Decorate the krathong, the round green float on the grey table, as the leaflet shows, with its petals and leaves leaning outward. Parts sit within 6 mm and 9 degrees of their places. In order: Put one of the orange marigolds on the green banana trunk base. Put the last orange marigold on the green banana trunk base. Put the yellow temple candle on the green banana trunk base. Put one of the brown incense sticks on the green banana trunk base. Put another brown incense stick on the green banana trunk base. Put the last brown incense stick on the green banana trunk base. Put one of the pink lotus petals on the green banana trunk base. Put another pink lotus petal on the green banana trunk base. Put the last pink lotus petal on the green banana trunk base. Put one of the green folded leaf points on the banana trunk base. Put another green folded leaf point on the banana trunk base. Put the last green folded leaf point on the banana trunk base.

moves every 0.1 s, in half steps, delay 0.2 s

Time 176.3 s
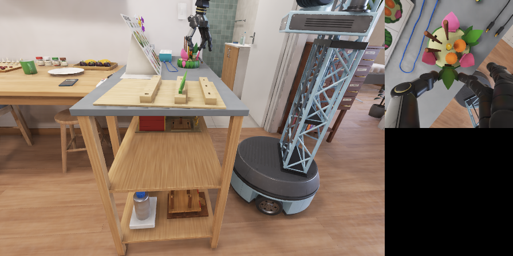C529 R509524553491599512580500560043t500465675i530594676m500530677r470595677e564360501

hold
R500500500
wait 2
R498506499500506500500
R498512499499510502500
R498514499
R500514500
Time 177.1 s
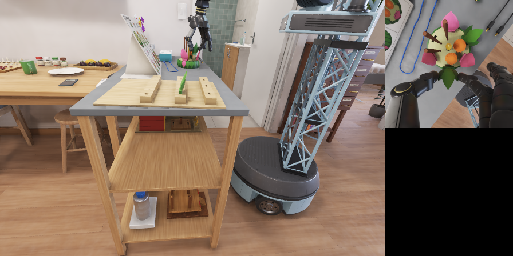C529 R509525553491599512582500558043t500465675i530594676m500530677r470595677e563361501

R500514500
R500514500
R502516501
R502518501
R500518500
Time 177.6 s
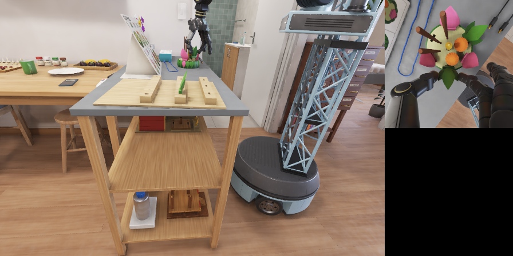C529 R509528553491599512583501556043t500465675i530594676m500530677r470595677e561363502

R500514500
R502510501
R502508501
R500504500
hold
